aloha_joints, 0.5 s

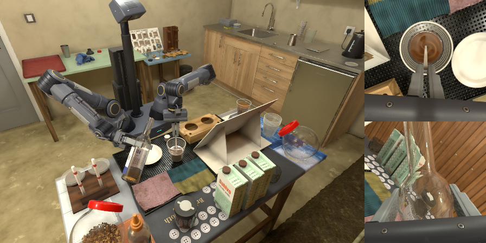R joints 61 25 57 124 -51 -37 132, 541 -189 192, 87 49 0, 35 -62 71, 74. L joints 7 52 70 85 116 -87 38, 487 -4 140, 18 -10 -98, -48 -88 0, 5. Torso joints 386. Base. Camera 1172 -428 782, -68 46 -58, 56 83 0
[0.121, 0.900, 1.228, 1.477, 2.023, -1.525, 0.665, 0.05, 1.070, 0.441, 0.989, 2.168, -0.898, -0.639, 2.310, 0.67, 0.386, 0.000, 0.000, 0.000]

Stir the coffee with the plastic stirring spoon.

[0.067, 0.932, 1.202, 1.376, 2.048, -1.604, 0.614, 0.00, 1.071, 0.438, 0.990, 2.168, -0.900, -0.640, 2.307, 0.58, 0.386, 0.000, 0.000, 0.000]
